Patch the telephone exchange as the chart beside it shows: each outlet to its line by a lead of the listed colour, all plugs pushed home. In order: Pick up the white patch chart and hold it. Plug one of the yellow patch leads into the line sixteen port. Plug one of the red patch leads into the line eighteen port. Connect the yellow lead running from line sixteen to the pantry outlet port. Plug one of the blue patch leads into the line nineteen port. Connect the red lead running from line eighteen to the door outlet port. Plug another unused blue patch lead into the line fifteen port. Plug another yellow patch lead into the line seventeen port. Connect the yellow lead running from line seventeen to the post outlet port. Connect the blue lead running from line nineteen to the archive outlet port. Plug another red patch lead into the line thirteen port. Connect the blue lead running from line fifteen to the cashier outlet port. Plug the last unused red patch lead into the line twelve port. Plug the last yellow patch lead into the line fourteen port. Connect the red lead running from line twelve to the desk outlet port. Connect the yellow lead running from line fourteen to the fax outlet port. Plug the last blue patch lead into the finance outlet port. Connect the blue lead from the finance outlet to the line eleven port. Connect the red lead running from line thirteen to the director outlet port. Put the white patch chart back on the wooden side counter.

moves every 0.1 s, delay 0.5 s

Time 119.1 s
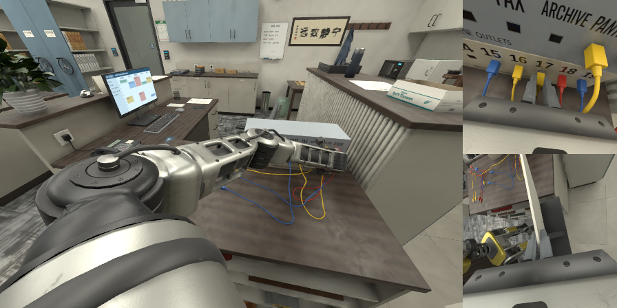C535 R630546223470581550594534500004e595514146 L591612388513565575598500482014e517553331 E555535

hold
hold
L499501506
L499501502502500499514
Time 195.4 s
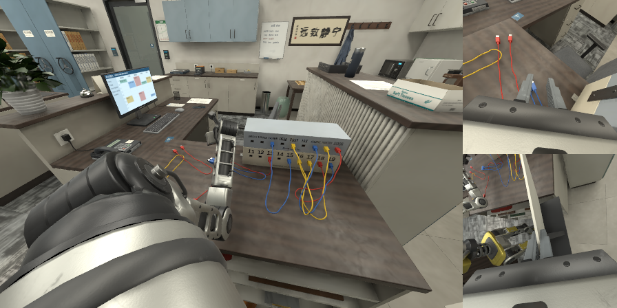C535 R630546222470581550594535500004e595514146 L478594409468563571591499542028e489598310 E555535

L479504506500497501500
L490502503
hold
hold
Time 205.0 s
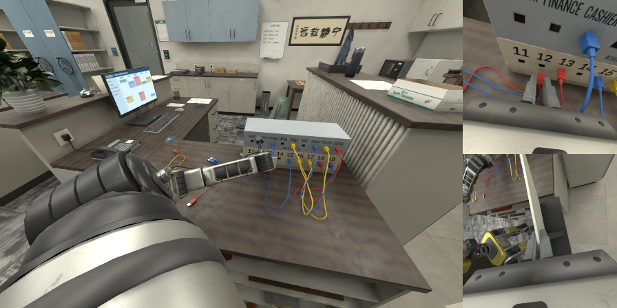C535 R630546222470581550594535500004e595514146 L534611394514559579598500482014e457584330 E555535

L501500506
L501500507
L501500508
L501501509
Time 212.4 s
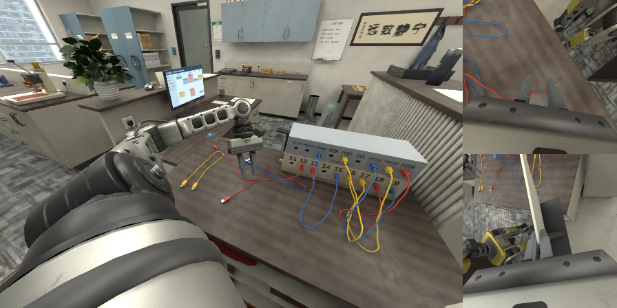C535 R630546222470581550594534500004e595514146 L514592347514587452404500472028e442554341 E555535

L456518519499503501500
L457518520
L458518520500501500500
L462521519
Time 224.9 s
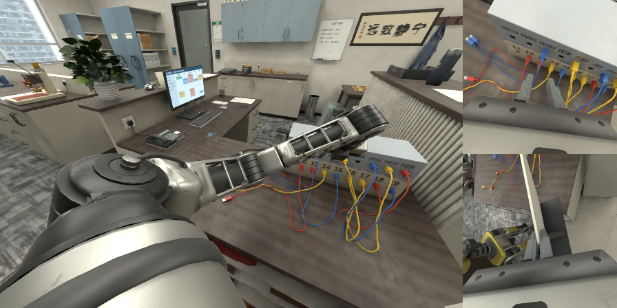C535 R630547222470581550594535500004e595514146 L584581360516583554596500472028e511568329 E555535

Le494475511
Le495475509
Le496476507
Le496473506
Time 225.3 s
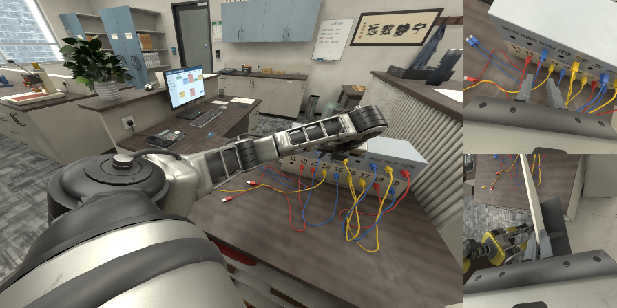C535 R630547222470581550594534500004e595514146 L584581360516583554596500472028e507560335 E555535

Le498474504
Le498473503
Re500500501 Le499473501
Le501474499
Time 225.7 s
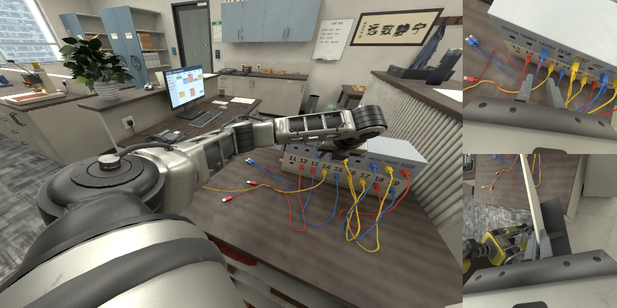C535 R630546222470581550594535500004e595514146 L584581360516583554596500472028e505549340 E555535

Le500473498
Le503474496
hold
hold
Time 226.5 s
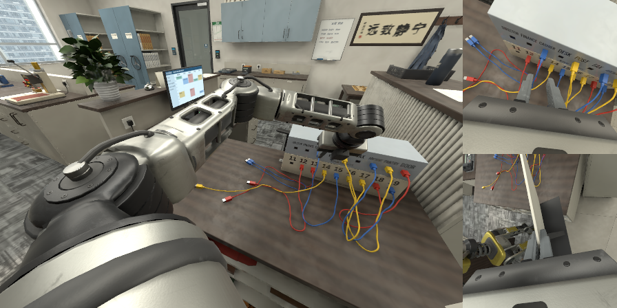C535 R630546222470581550594534500004e595514146 L584581360516583554596500472028e505525341 E555535

L488484504500494500500e494489501
L477487507499489500500
L467498510499481500500
L461511510499474500500
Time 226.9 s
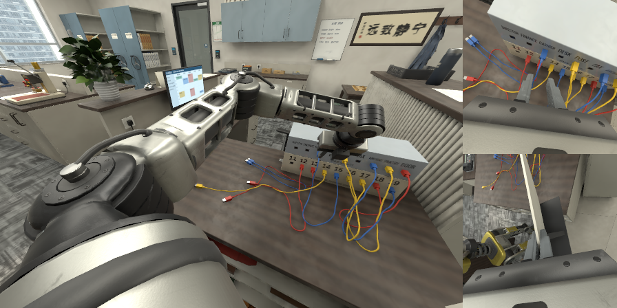C535 R630546222470581550594535500004e595514146 L584581360515583554596500472028e505524341 E555535

L457518510499471500500
L455520510499470500500
L454520508499469500500e486507506
L454520506499469500500e485507506
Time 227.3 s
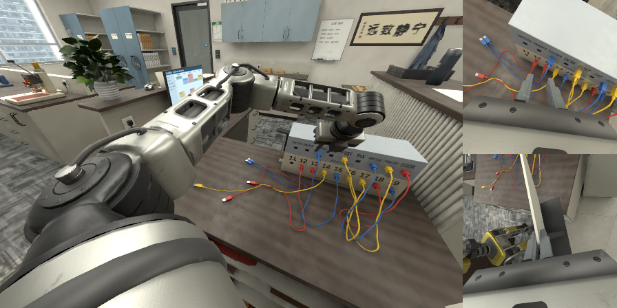C535 R630546222470581550594535500004e595514146 L579575362511583555598500480028e502521342 E555535

L454520505499469500500e484509506
L455520503499468500500
L460518501500468500500
L465517499500469500500
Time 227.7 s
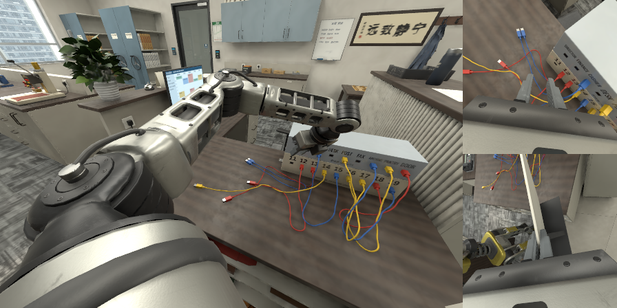C535 R630546222470581550594535500004e595514146 L558583367485584552596500528028e496524345 E555535

L469525499499474499500
L473533502499481499500
L482539504500490500500e498514501
L492541503
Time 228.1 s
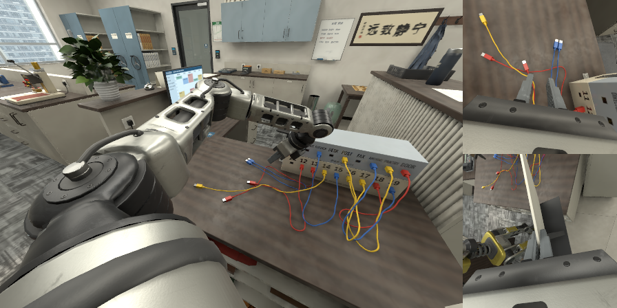C535 R630546222470582550594535500004e595514146 L538591369463585538571500570028e489528347 E555535

L499530502
L500518501
L500509500
L500504500
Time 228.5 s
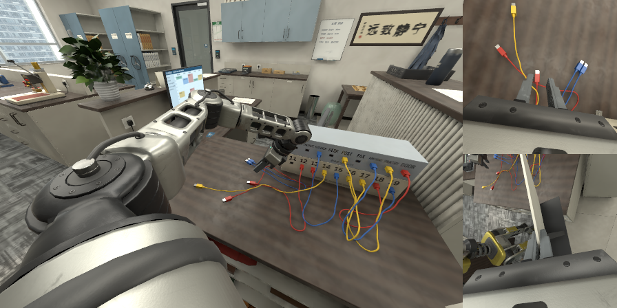C535 R630546222470582550594534500004e595514146 L525604369452585522543500590028e483535349 E555535

hold
hold
L500500500
hold
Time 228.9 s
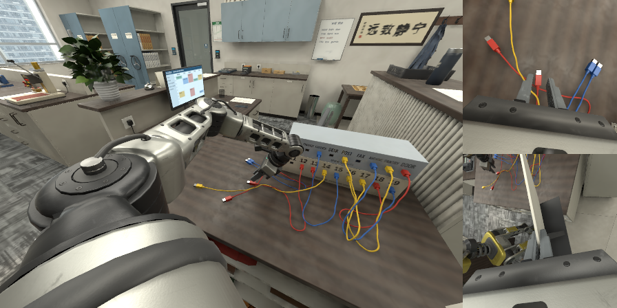C535 R630546222470581550594535500004e595514146 L524615370452585522542500591028e485540348 E555535

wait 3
L500507500500500500493
L501515500
L501518500
L500517500
L500511500
L500504500500500500479
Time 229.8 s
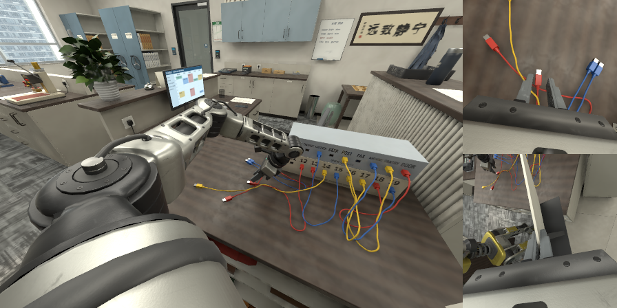C535 R630546222470581550594535500004e595514146 L524616370452585522542500591028e485540348 E555535

hold
hold
hold
L500501500
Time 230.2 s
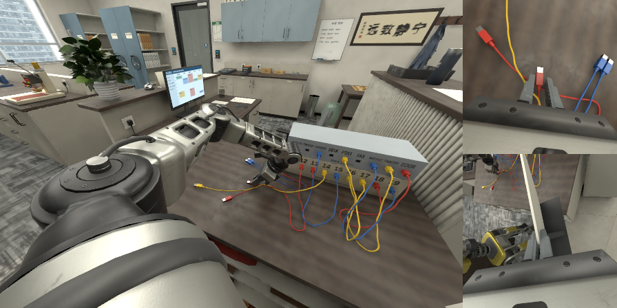C535 R630546222470581550594535500004e595514146 L525623370452585522542500591021e487544347 E555535

L500494500
L500484499
L499468498e490481503
L500456497500502500500
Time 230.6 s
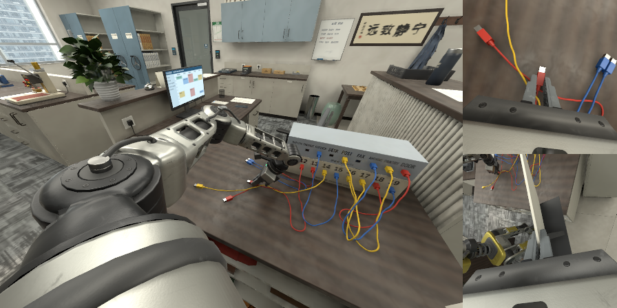C535 R630546222470581550594534500004e595514146 L525624370452585522542500591014e488544347 E555535

L508452494500509500500
L517455491500516501500
L525466491501524501500
L531479491501530501500e512486497
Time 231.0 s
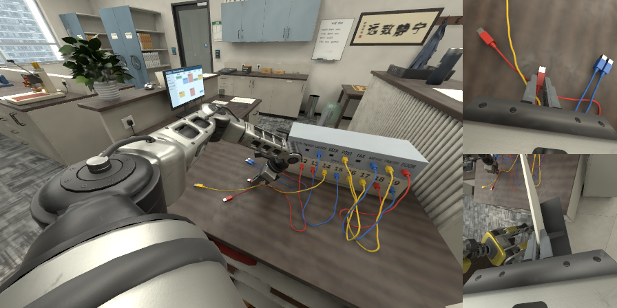C535 R630546222470582550594535500004e595514146 L525620370452585522542500591014e486543348 E555535

L537484488501533501500
L543484483501533501500
L546484480501533500500
L546485479501533500500
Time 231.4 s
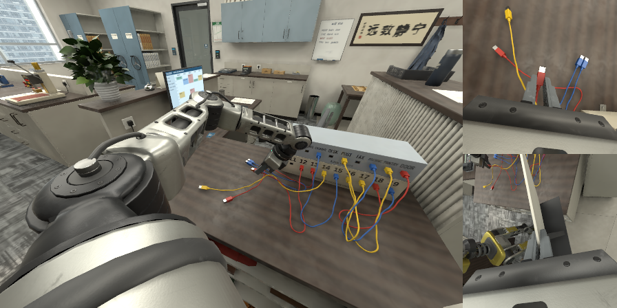C535 R630547222470582550594535500004e595514146 L529602367456585529554500584014e484535349 E555535

L545484477500533500500e517488493
L545485476500532500500e515488493
L544487478501532499500e512492494
L542489481501532499500e510496495
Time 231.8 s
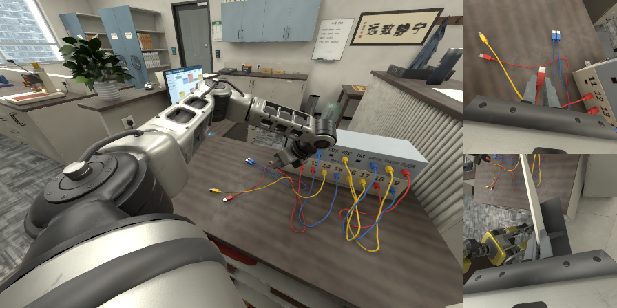C535 R630546222470582550594535500004e595514146 L545592361473584548587500549014e490528347 E555535

L543493491501527500500e512497494
L544499504500520500500
L537508521500511500500
L527514534
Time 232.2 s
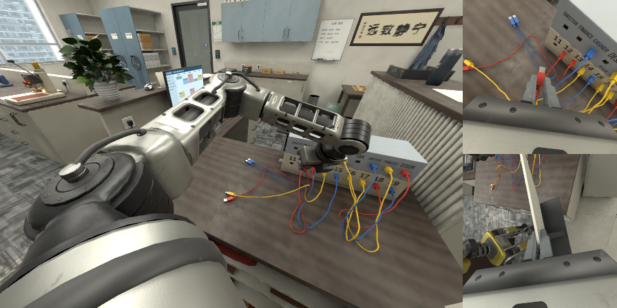C535 R630547222470581550594534500004e595514146 L565586351500583555600500500014e498524344 E555535

L519515537
L515514533
L510511525
L506507517
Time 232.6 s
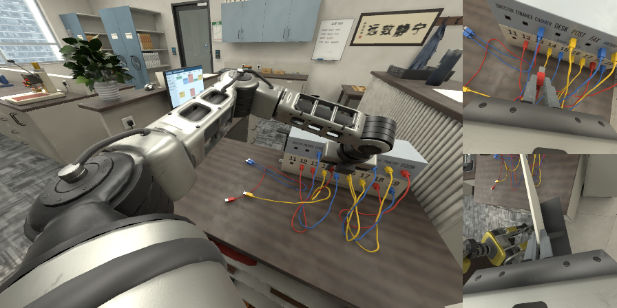C535 R630547222470581550594534500004e595514146 L585583347522583552592500461014e505524341 E555535

L503504510
hold
L499501502
L499500501
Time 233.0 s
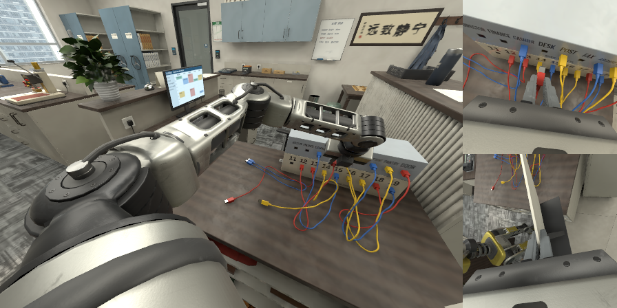C535 R630547222470582550594535500004e595514146 L595589362524583551590500457014e511530338 E555535

hold
hold
hold
hold
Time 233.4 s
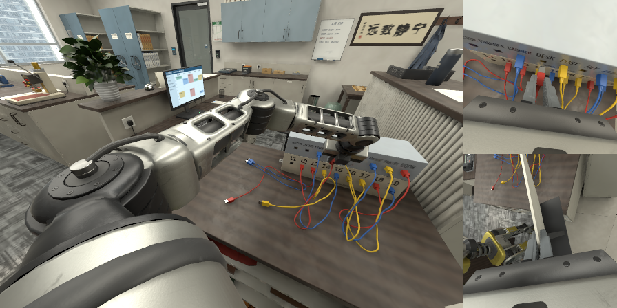C535 R630547222470581550594535500004e595514146 L597591366524583551591500458014e513532337 E555535

hold
L500500501499500500500
L501500503498500500500
L502500504497500501500
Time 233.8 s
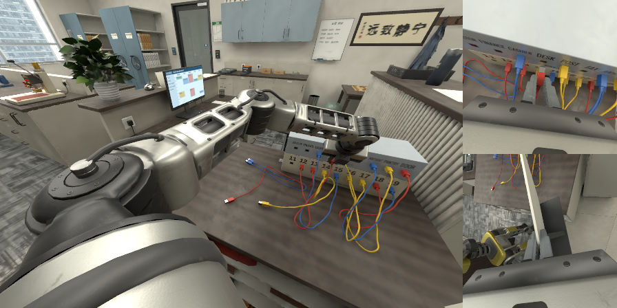C535 R630547222470581550594535500004e595514146 L597591367524583551591500458014e513532337 E555535

L502500504497501501500
L502500505
L502500505500500500500
L502500505
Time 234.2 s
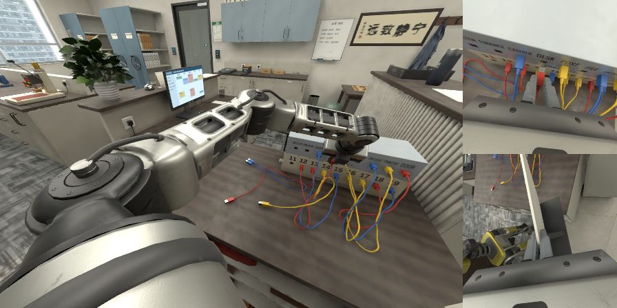C535 R630547222470581550594535500004e595514146 L597591367524583550591500458014e513532337 E555535

L502500505
L502500506
L503500507
L503500508
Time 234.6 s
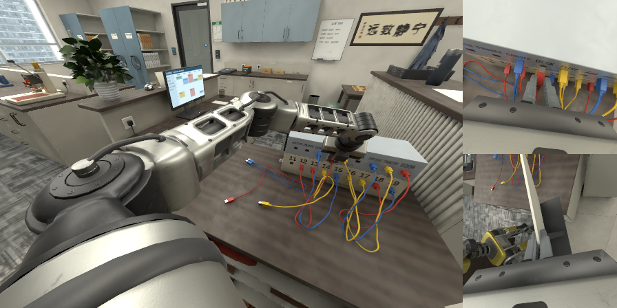C535 R630547222470582550594535500004e595514146 L598591369523585547590499457014e514533336 E555535

L503500509
L504501510
L504501512
L504501510
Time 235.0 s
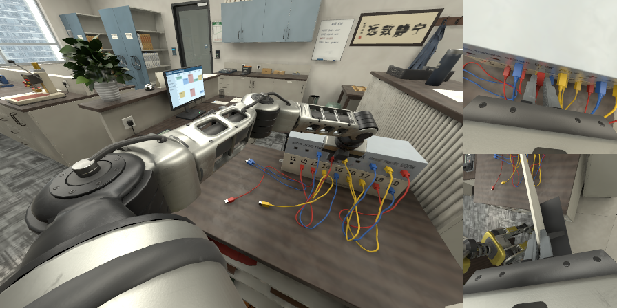C535 R630547222470581550594534500004e595514146 L599591371523585547590499457014e515533335 E555535

hold
hold
Re500499501 L502501506e499496501
L500501502502500499514
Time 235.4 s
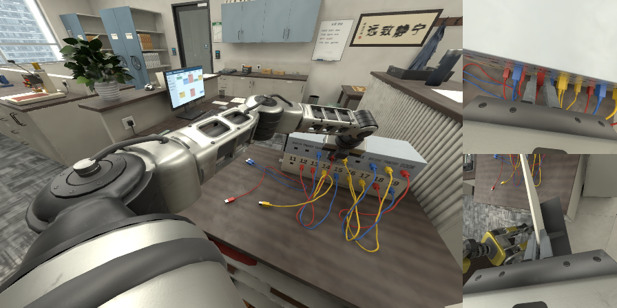C535 R630547222470581550594534500004e595514146 L600591372522586547591500458014e517534334 E555535

hold
L500501500501500499500
hold
L499498499
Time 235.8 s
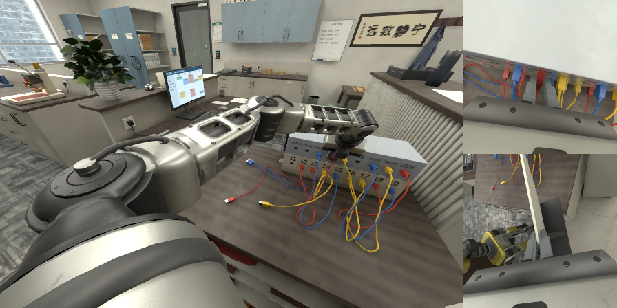C535 R631547222470581550594534500004e595514147 L600591373522586546591500458014e518534334 E555535

L499494498
L498486495
L495473488500499500500
L490465483500497500500
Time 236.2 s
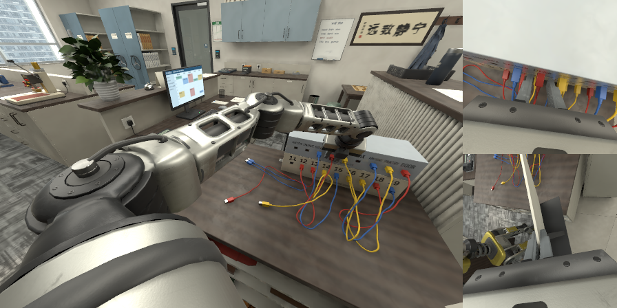C535 R630546222470581550594535500004e595514146 L600591372523585547591499458028e517533334 E555535

L478472482499490500500
L466486483498482501500e484485508
L461500487497475501500e488490506
L459510489497471501500
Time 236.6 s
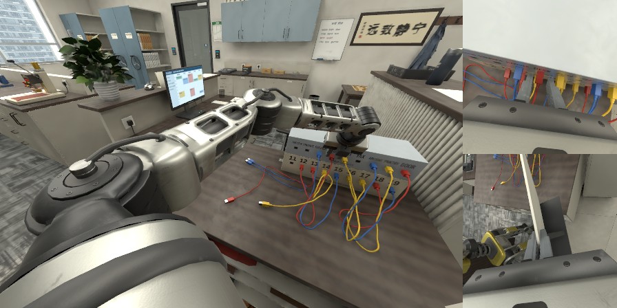C535 R630546222470581550594535500004e595514146 L599587371523585548591499458028e516531335 E555535

L457517489497469501500
L454520487496469500500
L453521485496469500500
L454521483497468500500e484507508
